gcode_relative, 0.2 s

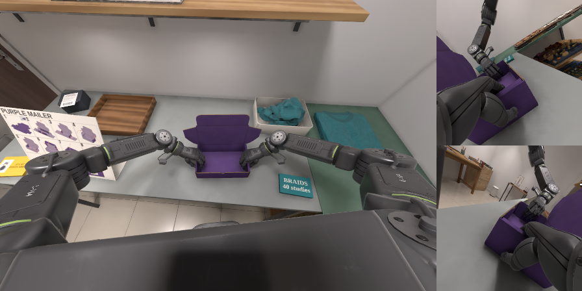R 394 -170 16, -18 19 -96, 2 98 19, 4, tips 14 33 103, 20 49 105, 4 49 104, -10 48 102, -24 50 91. L 414 62 34, -23 -20 -95, 10 97 -23, 10, tips 15 -32 102, 18 -54 104, 4 -54 104, -10 -55 101, -23 -54 91. Base. Head -6 57. Camera 119 -6 662, 54 -5 -84, -10 -100 0

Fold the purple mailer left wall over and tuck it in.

T1 G91 G1 X0.0 Y0.0 Z0.0 A0.0 B0.0 C0.0 S0.0
T2 G91 G1 X0.0 Y0.0 Z0.0 A-0.6 B0.1 C0.0 S0.0
T2 M100 (thumb) 0.1 -2.4 -1.0
T2 M100 (index) -0.1 1.4 -0.1
T2 M100 (middle) 0.0 1.2 0.0
T2 M100 (ring) 0.0 1.5 -0.6
